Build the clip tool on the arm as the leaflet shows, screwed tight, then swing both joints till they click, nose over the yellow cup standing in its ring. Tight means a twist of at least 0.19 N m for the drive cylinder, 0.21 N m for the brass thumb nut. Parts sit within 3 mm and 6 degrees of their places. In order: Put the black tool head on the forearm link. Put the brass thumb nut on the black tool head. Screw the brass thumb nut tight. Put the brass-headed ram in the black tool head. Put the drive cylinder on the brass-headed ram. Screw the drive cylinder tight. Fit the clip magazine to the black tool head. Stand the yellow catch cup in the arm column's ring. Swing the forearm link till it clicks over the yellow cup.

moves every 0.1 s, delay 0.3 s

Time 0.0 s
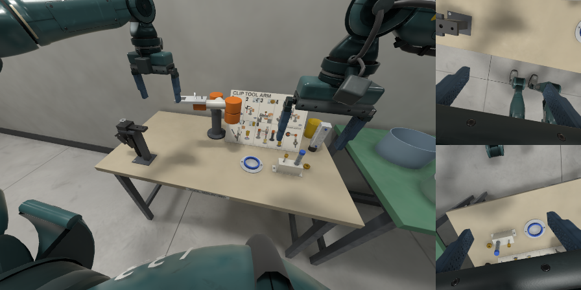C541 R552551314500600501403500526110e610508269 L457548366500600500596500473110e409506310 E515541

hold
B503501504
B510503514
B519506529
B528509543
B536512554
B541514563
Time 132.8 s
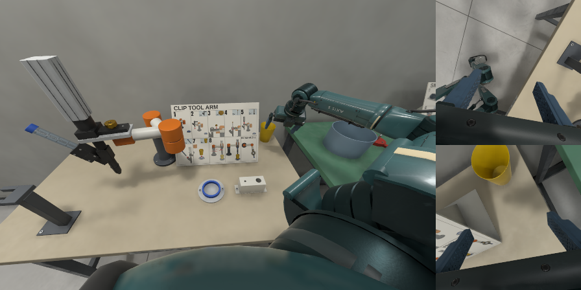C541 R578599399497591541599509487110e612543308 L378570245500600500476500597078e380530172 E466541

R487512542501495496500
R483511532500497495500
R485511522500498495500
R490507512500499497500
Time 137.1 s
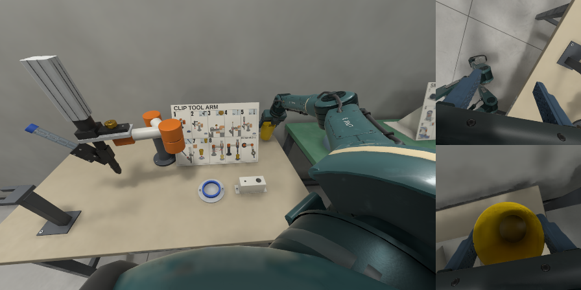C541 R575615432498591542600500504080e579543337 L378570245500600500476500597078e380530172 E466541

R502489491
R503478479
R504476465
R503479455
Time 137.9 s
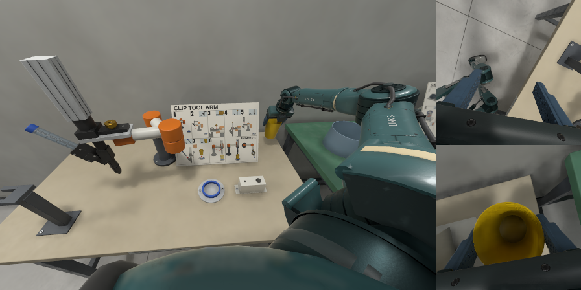C541 R577605416498590543600500504080e603538320 L378570245500600500476500597078e380530172 E466541

R474492447499504500500
R467494450498505500500
R460497455498505500500
R455500460499505500500
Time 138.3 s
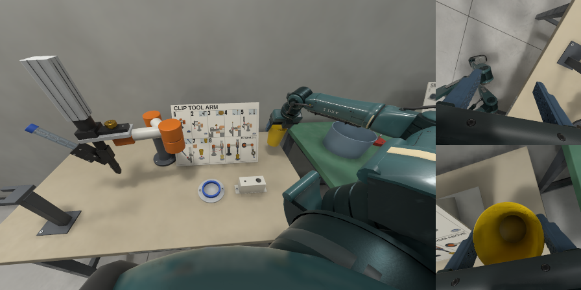C541 R570599391500590543600500500080e614545305 L378570245500600500476500597078e380530172 E466541

R451502465499505500500
R449504468499505500500
R448506471499505500500
R447507473499506500500
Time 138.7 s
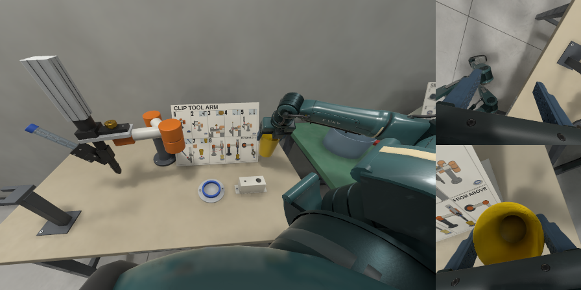C541 R552598373503590542600500492080e611543309 L378570245500600500476500597078e380530172 E466541

R447508474499506500500e453481544
R447509475500505500500e444482542
R448510475500505500500e440487537
R451513473499505500500e439493531
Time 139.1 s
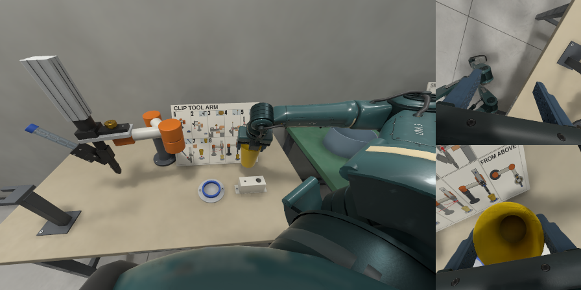C541 R529600361507591541599500484080e595535327 L378570245500600500476500597078e380530172 E466541

R457514475500505500500
R465515477500505501500
R475516482500503501500
R484515487500502500500
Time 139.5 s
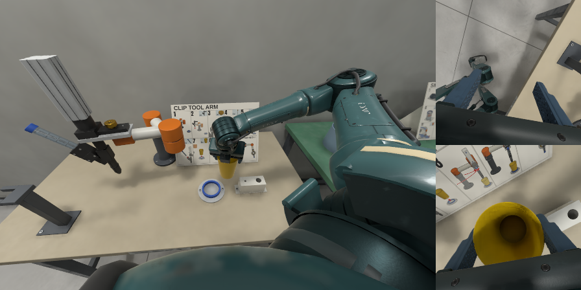C541 R507606350510591541597499476080e568533341 L378570245500600500476500597078e380530172 E466541

R492510493
hold
hold
hold
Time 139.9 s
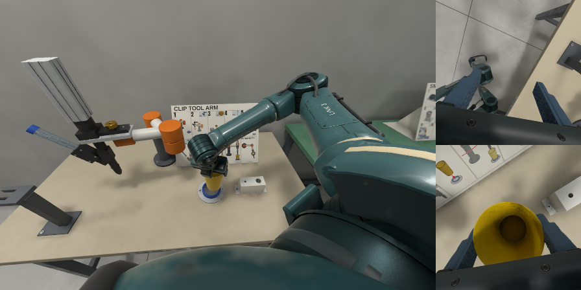C541 R497613343512591541596500472080e556536344 L378571245500600500476500597078e380531172 E466541

hold
R497506502
R494512504
R496511503
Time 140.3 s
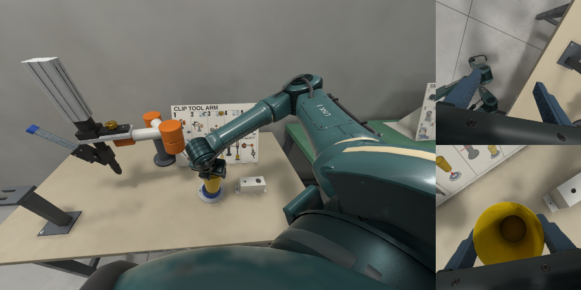C541 R497613342512591541596500472080e556536344 L378570245500600500476500597078e380531172 E466541

R498506501
R500503500
R500503500
R500504500
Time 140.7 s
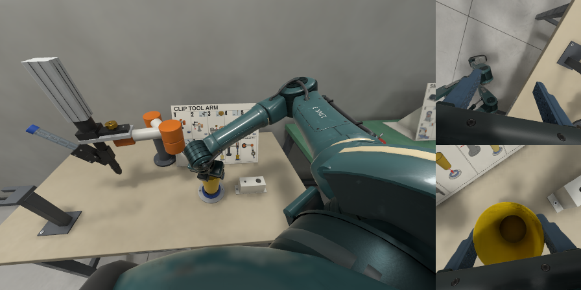C541 R495617344512591541596500472080e554539344 L378570245500600500476500597078e380531172 E466541

R500505500
Re498498500 Le500501500
hold
hold
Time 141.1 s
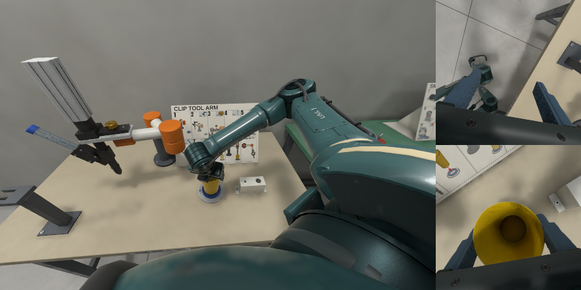C541 R495619344512591541596500472080e554540344 L378570245500600500476500597078e380531172 E466541

hold
R500504500
R500508500
R500506500
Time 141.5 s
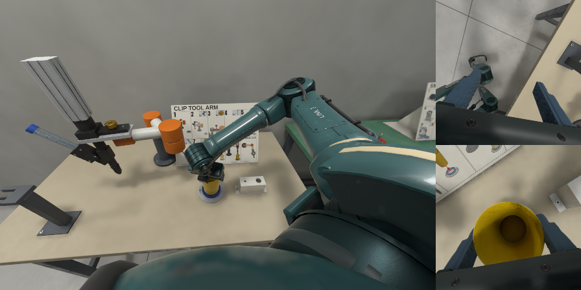C541 R495619344512591541596500472080e553539344 L378570245500600500476500597078e380531172 E466541

hold
hold
R500500500500500500526
hold
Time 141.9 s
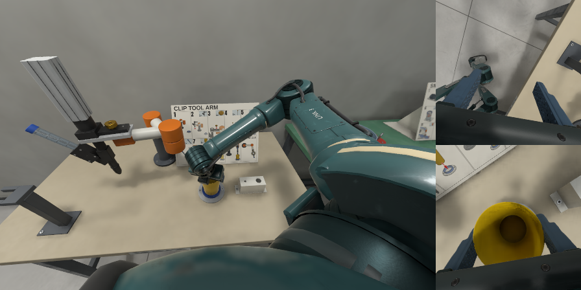C541 R495621344512591541596500472080e553540344 L378570245500600500476500597078e380531172 E466541

hold
hold
hold
hold
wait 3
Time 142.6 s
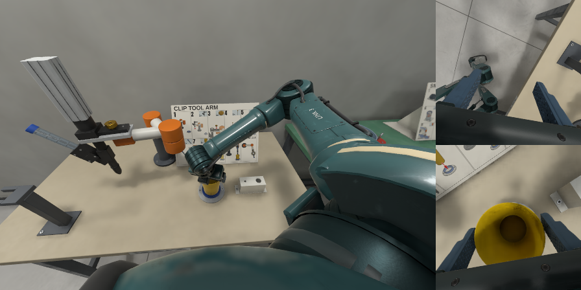C541 R495621344512591541596500472102e553540344 L378570245500600500476500597078e380531172 E466541

hold
R499492496
R497483492
R496476489
R496472488
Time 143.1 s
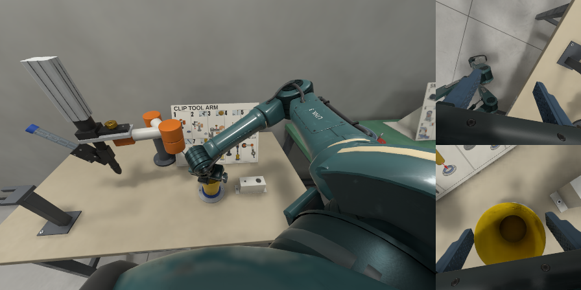C541 R495619343512591541596500472106e553539344 L378570245500600500476500597078e380530172 E466541

R496470487
R495469486499501500500e495482499
R489466484497504501500
R481463482494509502500
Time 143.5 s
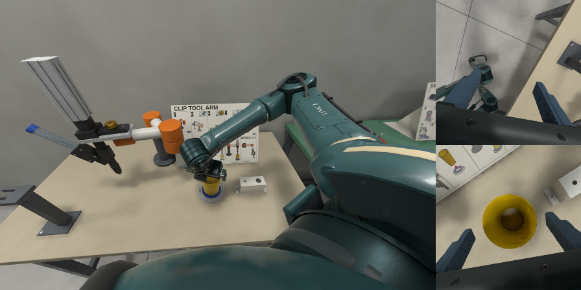C541 R493608338512591541596500472106e552534344 L378570245500600500476500597078e380531172 E466541

R472460482493514504500
R465458483492518506495
R460456486492521507500
R458455492492523507495e471480492
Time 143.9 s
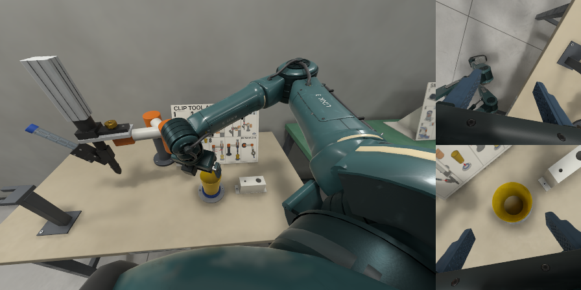C541 R483589329513594531590502457106e545526344 L378570245500600500476500597078e380530172 E466541

R457456501492525508495
R457457510493526508495
R460461520493526507495e478481489
R464464528493525506495e480481488
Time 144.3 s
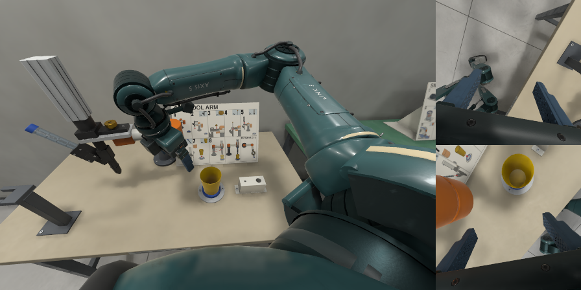C541 R465569328510598515568504427093e533518341 L378570245500600500476500597078e380530172 E466541

R471470534495523506495e482488490
R478479535496520505495
R485490529497516505495
R490499521499512504495
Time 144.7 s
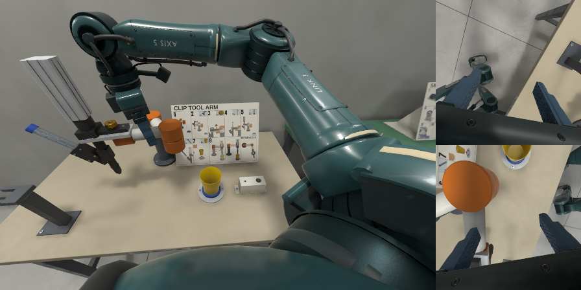C541 R451554340504600502538501407083e524511336 L378570245500600500476500597078e380530172 E466541

R495503512500507502495
R499502505501503501495
R501501501501500500495
R501500500500500500495
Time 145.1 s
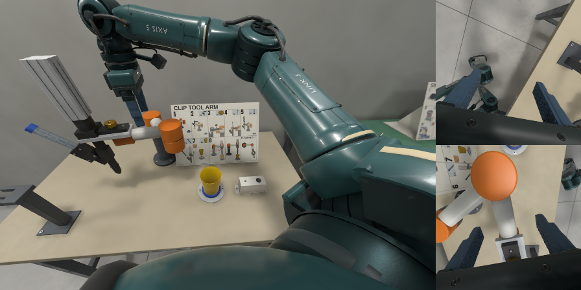C541 R447553347500600499523499403076e520512335 L378570245500600500476500597078e380530172 E466541

R500500500500500500495
R499503501
R499515501
R498528502
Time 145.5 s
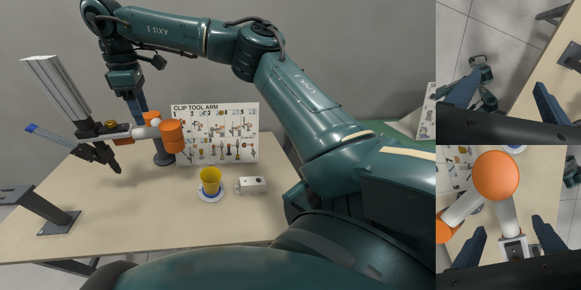C541 R447553347500600500523500403066e521512335 L378570245500600500476500597078e380530172 E466541

R498534502
R499534501
R500528500
R500521500
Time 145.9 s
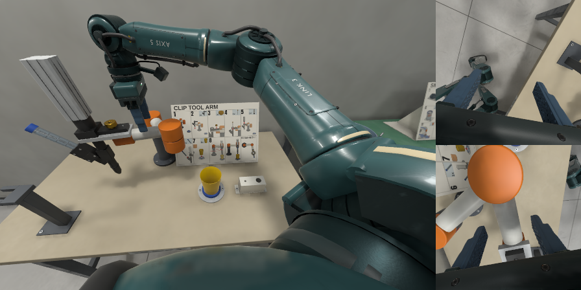C541 R447563348500600500523500403066e521517337 L378570245500600500476500597078e380530172 E466541

R500511500
R500503500
hold
R500500500500500500460
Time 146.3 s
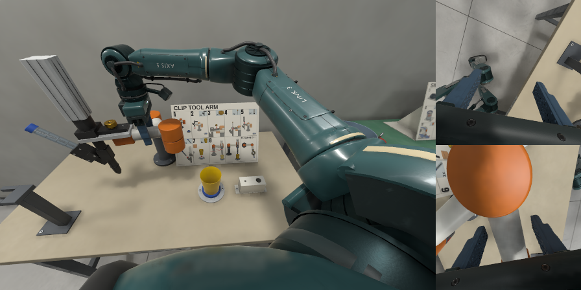C541 R447573348500600500523500403066e521521338 L378570245500600500476500597078e380530172 E466541

R500500500500500500460
R500500500500500500460
R500500500500500500460
R500500500500500500460
R500500500500500500462
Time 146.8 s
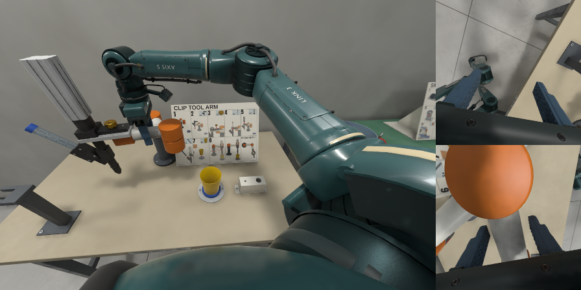C541 R447573348500600500523500403050e521521338 L378570245500600500476500597078e380530172 E466541

hold
hold
R502500500500497500500
R505500501500495500500
R508500501500492500500
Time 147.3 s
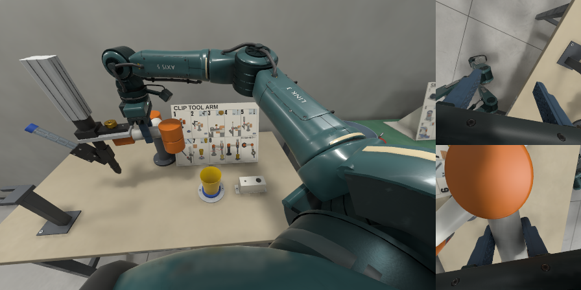C541 R447573348500600500523500403038e521521338 L378570245500600500476500597078e380530172 E466541

R509500501500490500500
R511500501500488500500
R512500502500487500500
R514500504500486500500
